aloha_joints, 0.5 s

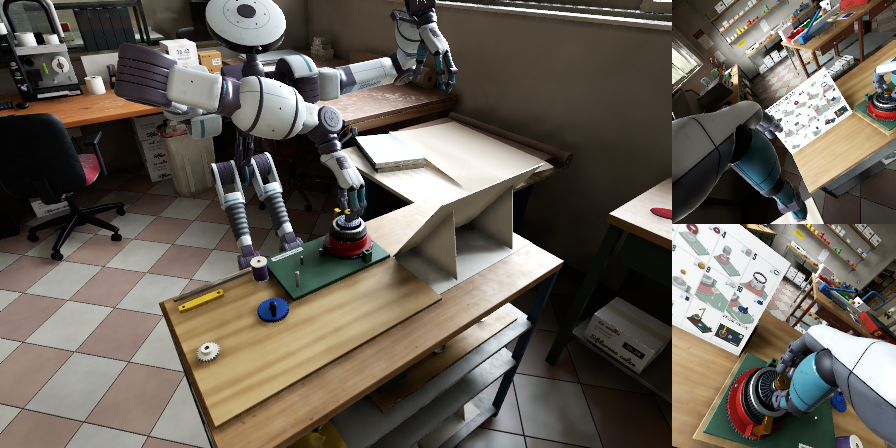R joints 146 21 -114 118 66 -73 104, 661 71 155, 1 -2 -100, 100 -2 1, 30, tips 21 33 153, 34 83 154, 9 83 154. L joints 123 95 -49 123 96 -95 30, 477 484 423, 0 0 -100, -100 0 0, 119, tips 21 14 152, 30 -130 154, 6 -130 154. Torso joints 398. Base. Camera 1467 -424 746, -72 41 -56, 49 87 0
[2.151, 1.654, -0.851, 2.147, 1.682, -1.653, 0.516, 1.00, 0.021, 0.014, 0.152, 0.030, -0.130, 0.154, 0.006, -0.130, 0.154, 2.555, 0.371, -1.991, 2.064, 1.160, -1.269, 1.812, 0.25, 0.021, 0.033, 0.153, 0.034, 0.083, 0.154, 0.009, 0.083, 0.154, 0.398, 0.000, 0.000, 0.000]

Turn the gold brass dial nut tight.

[2.149, 1.654, -0.853, 2.148, 1.680, -1.653, 0.516, 1.00, 0.021, 0.014, 0.152, 0.030, -0.130, 0.154, 0.006, -0.130, 0.154, 2.558, 0.534, -2.048, 2.035, 1.310, -0.693, 0.860, 0.25, 0.022, 0.033, 0.153, 0.034, 0.083, 0.154, 0.009, 0.083, 0.154, 0.399, 0.000, 0.000, 0.000]
